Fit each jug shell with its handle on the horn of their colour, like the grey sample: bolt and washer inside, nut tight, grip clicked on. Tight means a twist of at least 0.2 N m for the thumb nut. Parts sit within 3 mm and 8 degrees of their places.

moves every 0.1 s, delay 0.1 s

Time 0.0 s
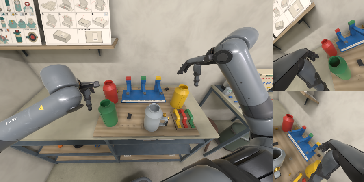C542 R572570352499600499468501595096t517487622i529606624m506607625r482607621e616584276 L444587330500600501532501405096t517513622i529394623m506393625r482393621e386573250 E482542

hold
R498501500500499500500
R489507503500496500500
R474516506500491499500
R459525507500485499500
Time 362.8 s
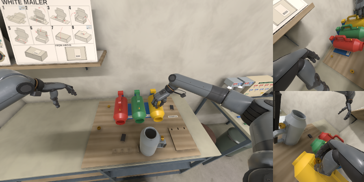C541 R542633358500600499401500485016t512530623i525562624m506564625r486543556e610565290 L402596341500600502466501406087t517505623i528402625m506401625r483401621e375559230 E495541

R501500501500520501500t510527490m500483492
R501499501500516500500t511529489i499487496m500483492e510491490
R500500499t510530488i499485495
Rt510531488i499484495m500486494
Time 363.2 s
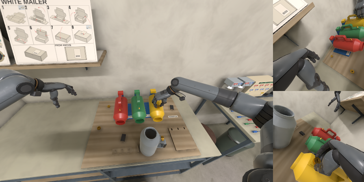C541 R543633358499600499400499507015t513530623i525564625m506561624r486543556e613562286 L402596341500600501466501406087t517505623i528402625m506401625r483401621e375559230 E495541

Rt511530488
hold
R500500498500501500500t506515495i499492497m500493497
Rt499500500i500500499m500500499
Rt500499500i500501500m500501500
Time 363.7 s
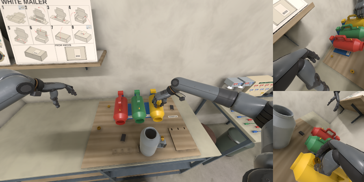C541 R543633358499600500400499507017t513529623i525564624m506561624r486543556e613562286 L402596341500600501466501406087t517505623i528402625m506401625r483401621e375559230 E495541

Rt500499500i500502500m500501500
Rt501499500i500502501m500502500
Rt501498500i500503500m500502500
Rt503494500i501506500m500508500r500499504
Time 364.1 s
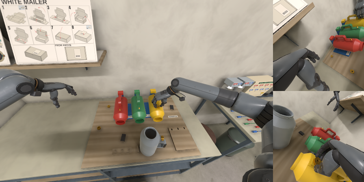C541 R543633358499600500400499507022t513527623i525567625m506565625r486543556e613562286 L402596341500600501466501406087t517505623i528402625m506401625r483401621e375559230 E495541

Rt503495500i500504500m500508500r500499505
Rt503497500i500502500r500499505
Rm500501500r500499505
R500498501r500499505
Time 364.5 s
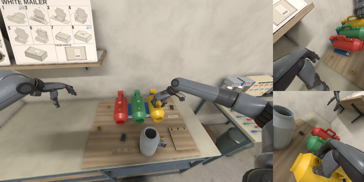C541 R543633358499600500400499507032t516523623i526571625m506572625r487541562e613562286 L402596341500600501466501406087t517505623i528402625m506401625r483401621e375559230 E495541

R500494501r500499504
R500489500500499500500
R500484500r500500501
R500483500r500500501
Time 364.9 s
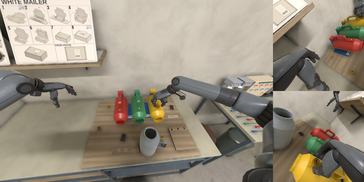C541 R543629358499600500400499506032t516522623i526571625m506571625r487540566e614561286 L402596341500600501466501406087t517505623i528402625m506401625r483401621e375559230 E495541

R500487500
R500493500
hold
hold
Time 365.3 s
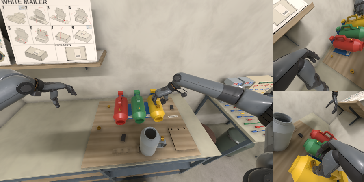C541 R543625358499600500400499506032t516522623i526571625m506571625r487540567e614559286 L402596341500600501466501406087t517505623i528402625m506401625r483401621e375559230 E495541

hold
hold
R494499499t501498500i500502500m500502500
R486498497500501500500
R473497495500502500500t500498500i500502500m500502500
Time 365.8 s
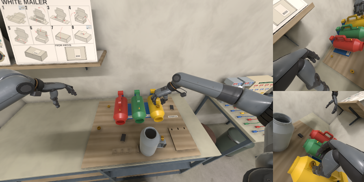C541 R540625358499600499400499507035t517521623i526572625m506572625r487540567e613559287 L402596341500600501466501406087t517505623i528402625m506401625r483401621e375559230 E495541

R461497493500503500500e491498511
R452498491500504500500
R447499491500505500500
R446500490501505500500
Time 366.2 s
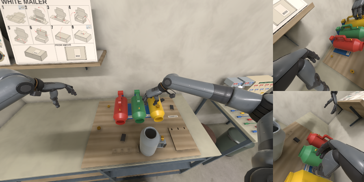C541 R521624354500600499401500513036t517520623i526573625m506573625r487540567e608560293 L402596341500600501466501406087t517505623i528402625m506401625r483401621e375559230 E495541

R446501490501505500500
R447502490500505501500
R446503490500505501500e471507520
R446504490500505500500
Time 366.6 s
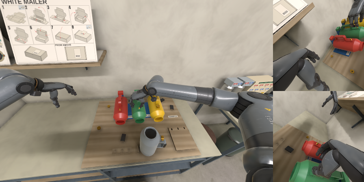C541 R497625350500600499402500520036t517520623i526573625m506573625r487540567e597564301 L402596341500600501466501406087t517505623i528402625m506401625r483401621e375559230 E495541

R446505491501505500500
R447507491501505500500
R448509491501505501500
R449512491500505501500
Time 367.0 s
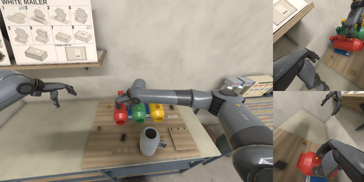C541 R474628345500600500404500527036t517520623i526573625m506573625r487540567e582569308 L402596341500600501466501406087t517505623i528402625m506401625r483401621e375559230 E495541

R449515491500505500500
R451520491501505500500e456515505
R454526492501504500500e458517500
R459532493500504501500e459520496
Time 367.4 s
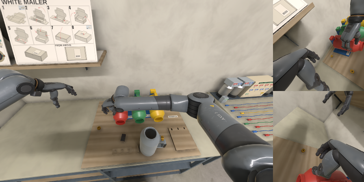C541 R453636341501600500406501533036t517520623i526573625m506573625r487540567e562576310 L402596341500600501466501406087t517505623i528402625m506401625r483401621e375559230 E495541

R463538494500504501500
R467543495501504500500
R469544495501503500500
R472542495501503500500
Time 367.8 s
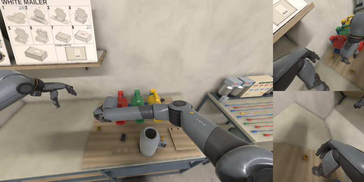C541 R437653338501600500408501538036t517520623i526573625m506573625r487540567e545585305 L402596341500600501466501406087t517505623i528402625m506401625r483401621e375559230 E495541

R476538496
R483528498500502501500
R490518499
R497510500
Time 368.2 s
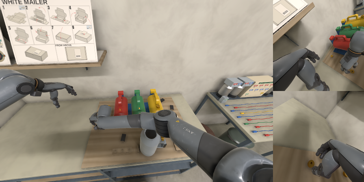C541 R429665337500600500409500540036t517520623i526573625m506573625r487540567e533590298 L402596341500600501466501406087t517505623i528402625m506401625r483401621e376559230 E495541

hold
hold
hold
hold
hold
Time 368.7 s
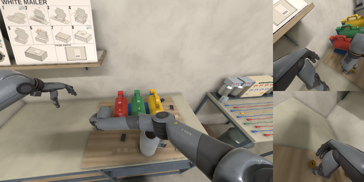C541 R429666337500600500409500541036t517520623i526573625m506573625r487540567e532591297 L402596341500600501466501406087t517505623i528402625m506401625r483401621e375559230 E495541

R501500501
hold
hold
hold
R500502499e498496503
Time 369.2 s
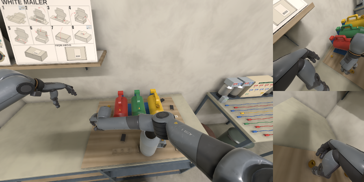C541 R429666337500600500409500541036t517520623i526573625m506573625r487540567e532591297 L402596341500600501466501406087t517505623i528402625m506401625r483401621e375559230 E495541

R500505498500501499500e497495502
R500510498e495496500
R499513497e493497498
R500514498e493498497
